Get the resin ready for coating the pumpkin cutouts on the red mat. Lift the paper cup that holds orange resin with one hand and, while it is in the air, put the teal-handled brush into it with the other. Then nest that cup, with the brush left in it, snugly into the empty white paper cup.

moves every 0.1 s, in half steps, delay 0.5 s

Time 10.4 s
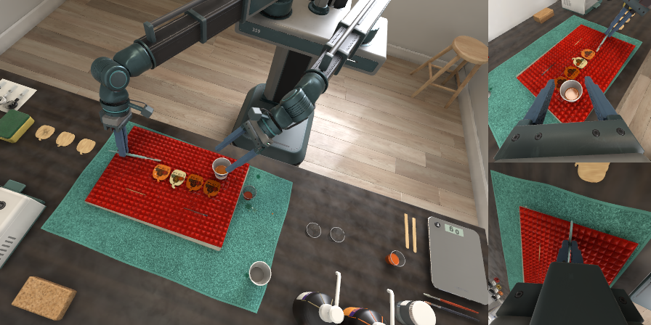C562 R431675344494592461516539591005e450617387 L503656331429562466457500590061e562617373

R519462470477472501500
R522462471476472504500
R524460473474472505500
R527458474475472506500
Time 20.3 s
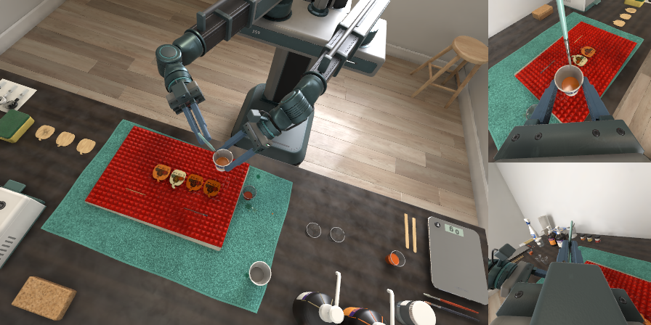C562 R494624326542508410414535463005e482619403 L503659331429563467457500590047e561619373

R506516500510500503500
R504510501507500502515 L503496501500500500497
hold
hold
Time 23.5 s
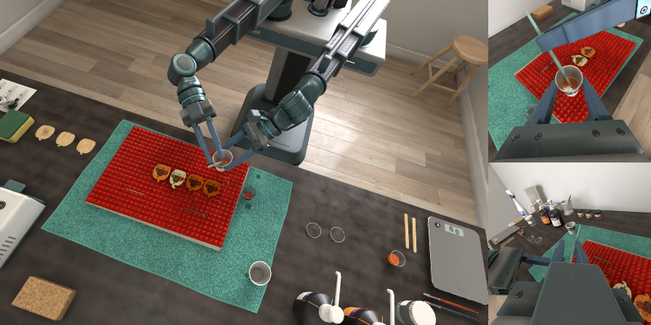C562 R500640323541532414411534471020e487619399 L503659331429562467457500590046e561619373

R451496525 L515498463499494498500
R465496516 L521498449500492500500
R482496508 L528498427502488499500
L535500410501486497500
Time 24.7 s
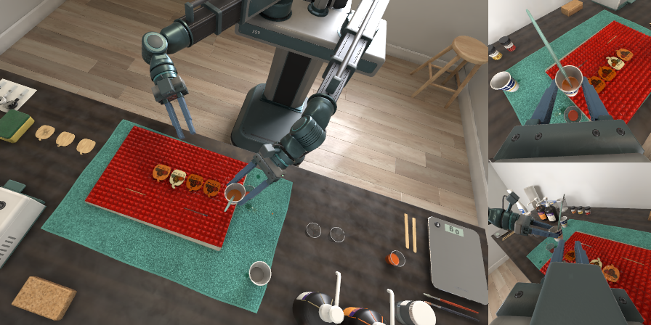C562 R481639340540532414411534471020e472619412 L513659304436564457445500583046e565619353

L532494415498486501500
L528492427498488501500
L520492447498492501500
L515494463498494501500
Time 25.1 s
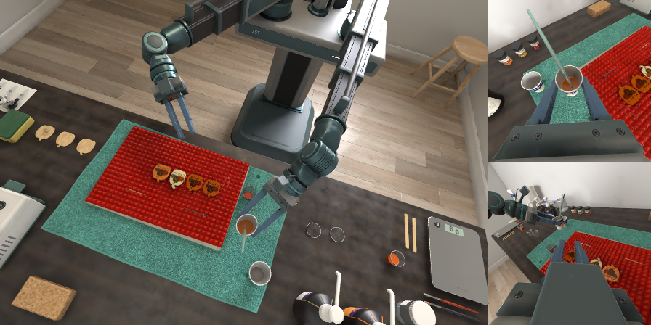C562 R481640340541532414411534471020e472619412 L522659280442563449434500575046e568619333

L511494477
L508494487500498500500
L504496494
hold
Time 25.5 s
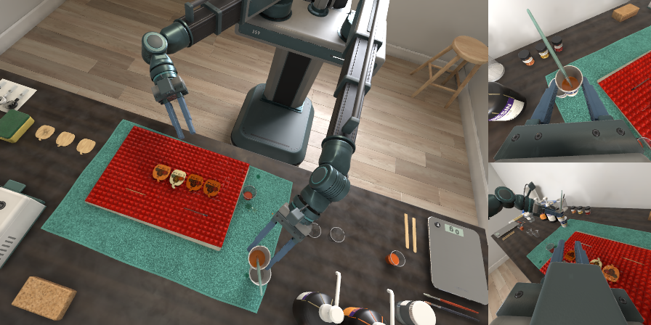C562 R481640340540532414411534471020e472619412 L527659264446563444428500570046e570619323

hold
hold
hold
hold
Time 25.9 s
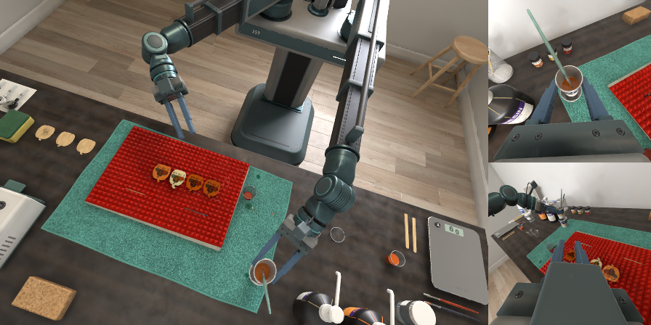C562 R481640340540532414411534471020e472619412 L530659258448562442426500567046e571619318

L499494503
hold
hold
hold
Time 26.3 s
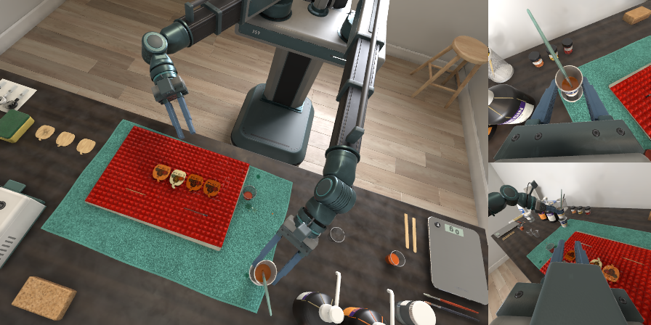C562 R481640340541532414411534471020e472619412 L530659258448563442426500567046e571619318

hold
L503494503
L503494503501500502500
hold
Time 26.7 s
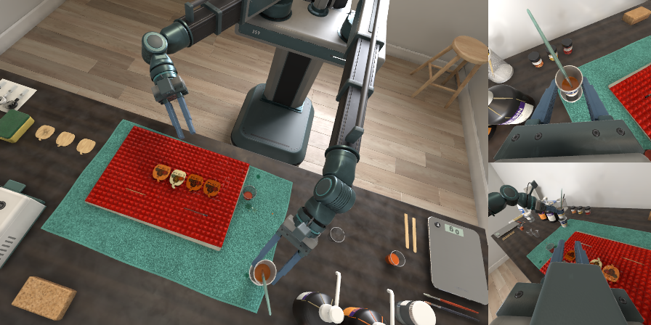C562 R481640340541532414411534471020e472619412 L530659258448562442426500567046e571619318

hold
hold
R503502501e500506500 L501502502e498506501
R503514501e500520500 L501514502e498520501
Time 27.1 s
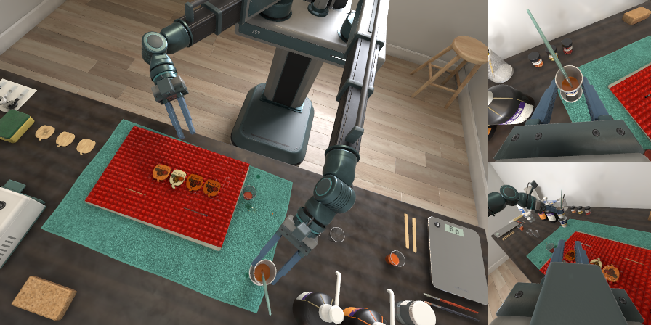C562 R481640340540532414411534471020e472619412 L530659258448562442426500567046e571619319

R501530502e500534500 L501530502e498534501
R501540502e500542500 L503540501e498542501
R501538502e500542500 L503538501e498542501
R503524501e500530500 L503526501e498530501
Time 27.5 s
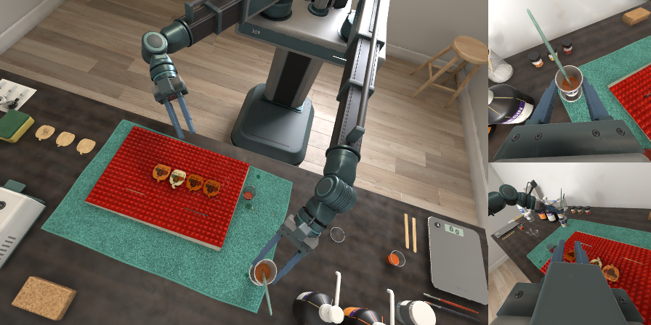C562 R481639340540532414411534471020e472619412 L530658258447562442426500567046e571619318

R501508502 L501508502
hold
hold
hold
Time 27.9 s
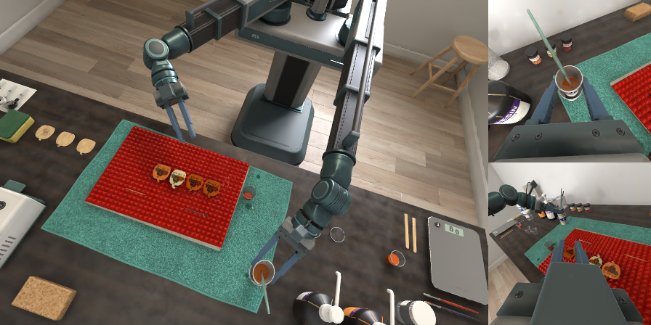C562 R481646340540532414411534471020e472625412 L530665258447562442426500567046e571625319

L501496502500500500510
L501496502500500500506
hold
hold
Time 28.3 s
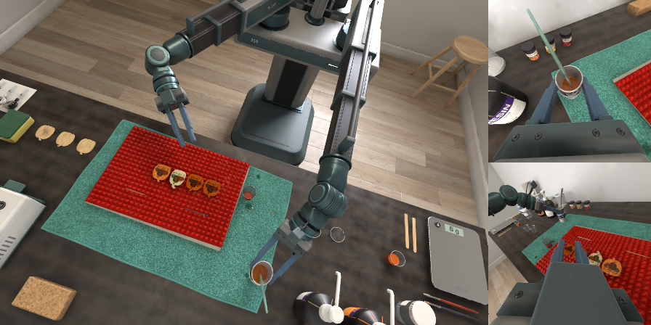C562 R481649340540532414411534471020e472629412 L530668258447562442426500567046e571629319

hold
hold
hold
hold
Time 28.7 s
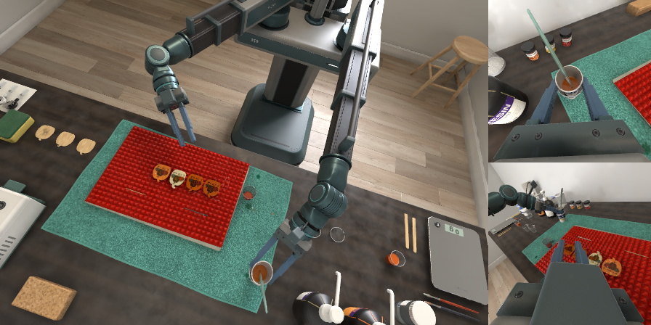C562 R481649340540532414411534471020e472629412 L530668258447562442426500567046e571629319

hold
L502496499500500500497
L502496499500500500509
hold
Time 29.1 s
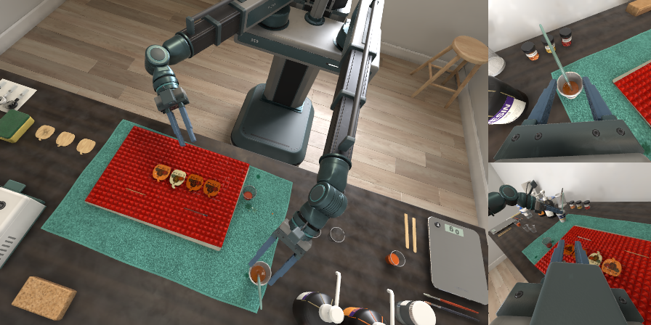C562 R481649340540532414411534471020e472629412 L530668258447562442426500567052e571629319

hold
L501496502500500500518
hold
hold
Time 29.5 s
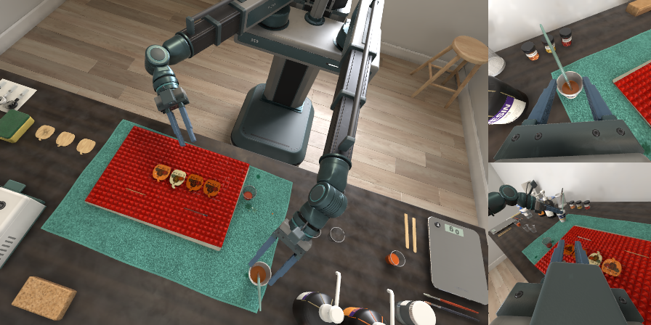C562 R481649340540532414411534471020e472629412 L530668258447562442426500567052e571629318

hold
L503496503
L511496513
R503496501 L524494528
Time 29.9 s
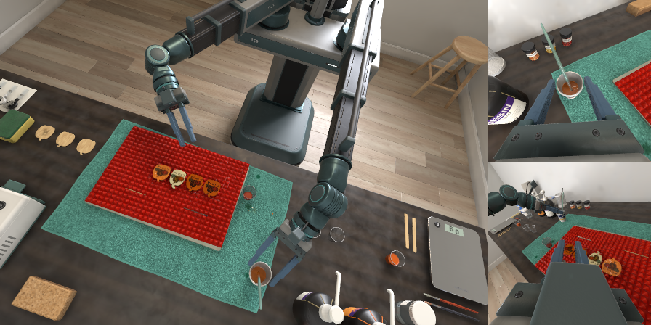C562 R481649340540532414411534471020e472629412 L530668258447562442426500567066e571629318

L541486547495500504500
L554474560490498508500
L553464556485498511500
L538458542484500514500
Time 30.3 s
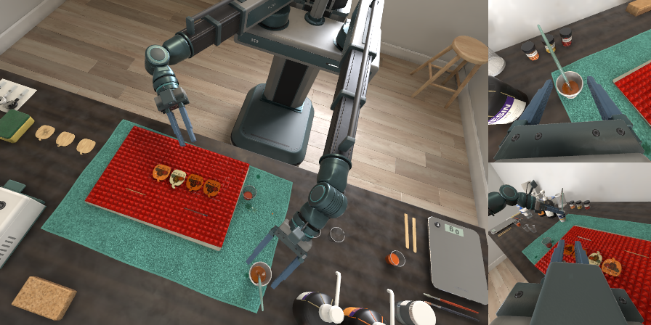C562 R481649340540532414411534471020e472629412 L530668259447563443426500567070e572629319

L524460528486500513500
L517468518489500510500
L509480508494500506500
L505490502
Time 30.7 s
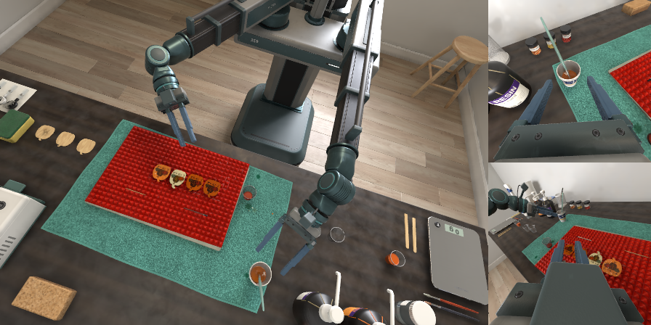C562 R481649340540532414411534471020e472629412 L538666267446559440426500567070e579629329

hold
L501496502
hold
hold
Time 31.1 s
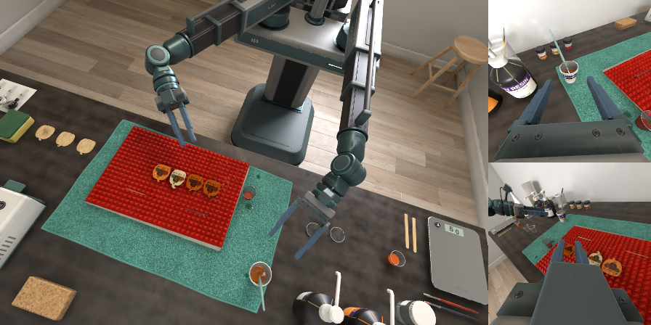C562 R481649340540532414411534471020e472629412 L544659274442548434425500567070e587629339

hold
L499496503
hold
hold
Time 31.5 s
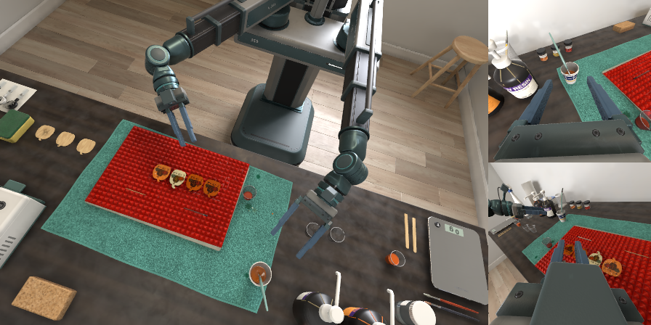C562 R481649340540532414411534471020e472629412 L544658274441547434426500567070e588629340

hold
hold
hold
hold
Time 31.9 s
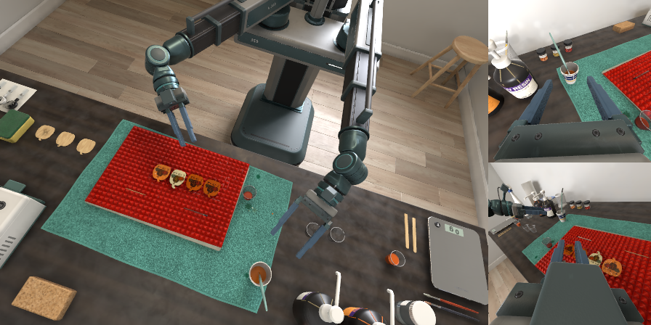C562 R481649340540532414411534471020e472629412 L544658274441547434426500567070e588629340

hold
hold
hold
hold
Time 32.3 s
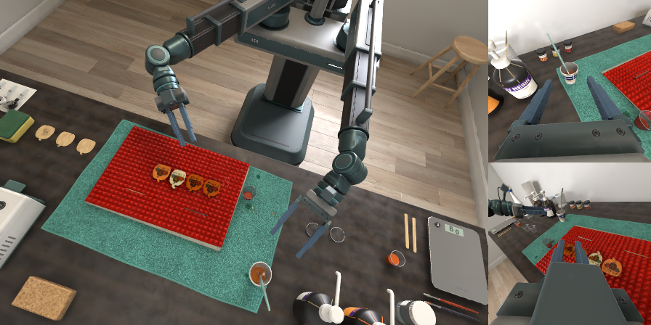C562 R481649340540532414411534471020e472629412 L544658274441547434426500567070e588629340

hold
hold
hold
hold
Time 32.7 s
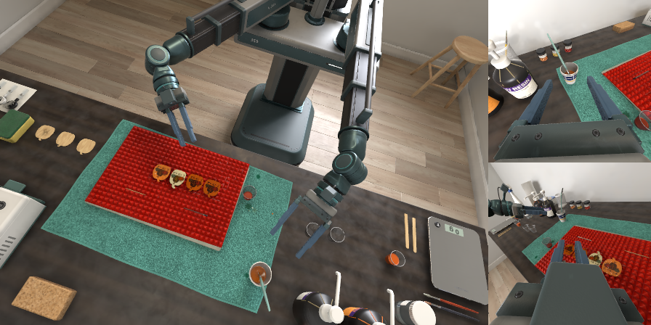C562 R481649340540532414411534471020e472629412 L544658274441547434426500567070e588629340

hold
hold
hold
hold
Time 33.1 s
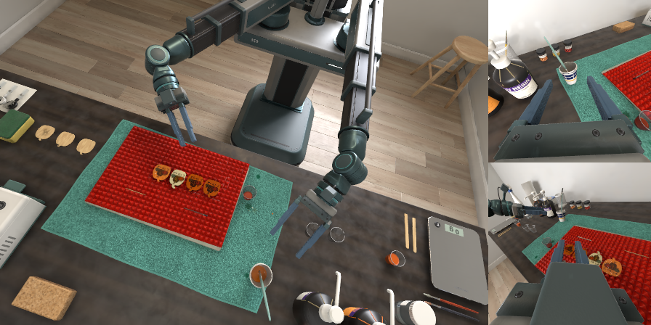C562 R481649340540532414411534471020e472629412 L544658274441547434426500567070e588629340

hold
hold
hold
hold
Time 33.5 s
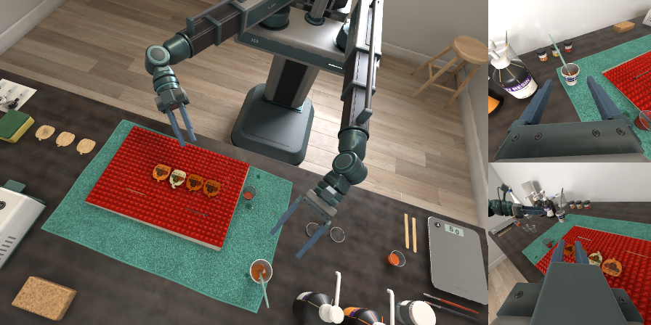C562 R481649340540532414411534471020e472629412 L544658274441547434426500567070e588629340

hold
hold
hold
hold
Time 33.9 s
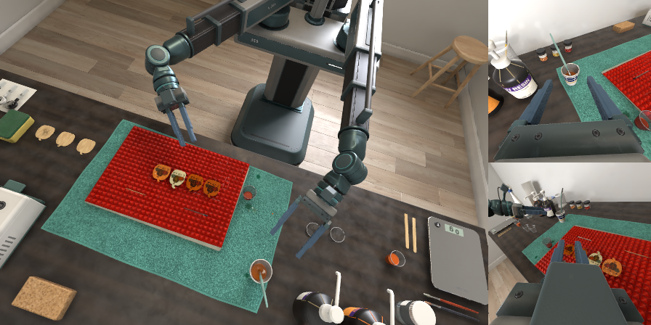C562 R481649340540532414411534471020e472629412 L544658274441547434426500567070e588629340

hold
hold
hold
hold
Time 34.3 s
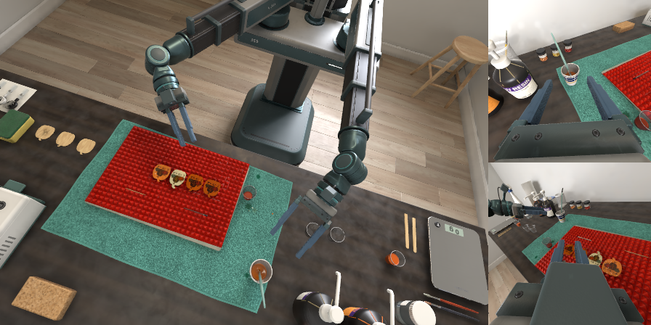C562 R481649340540532414411534471020e472629412 L544658274441547434426500567070e588629340

hold
hold
hold
hold
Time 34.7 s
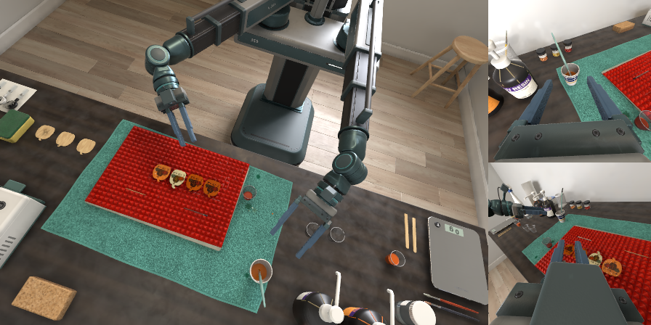C562 R481649340540532414411534471020e472629412 L544658274441547434426500567070e588629340

hold
hold
hold
hold
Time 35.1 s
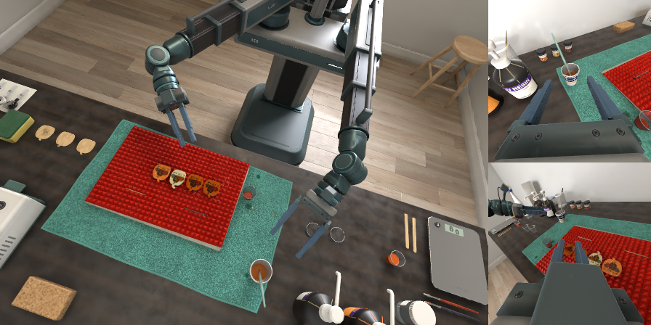C562 R481649340540532414411534471020e472629412 L544658274441547434426500567070e588629340

hold
hold
hold
hold
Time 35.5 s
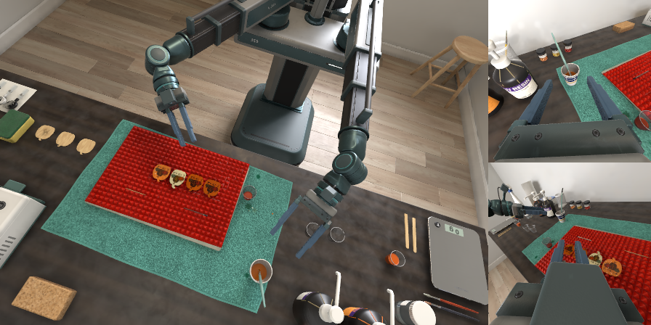C562 R481649340540532414411534471020e472629412 L544658274441547434426500567070e588629340

hold
hold
hold
hold
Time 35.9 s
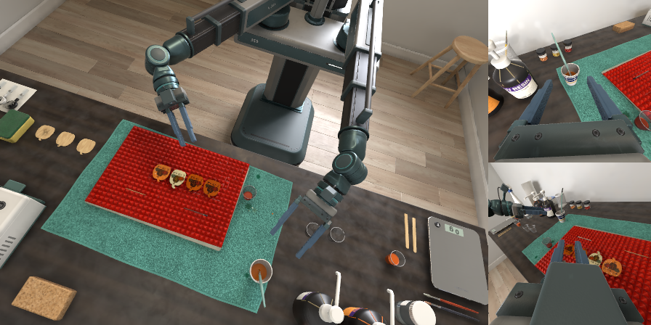C562 R481649340540532414411534471020e472629412 L544658274441547434426500567070e588629340

hold
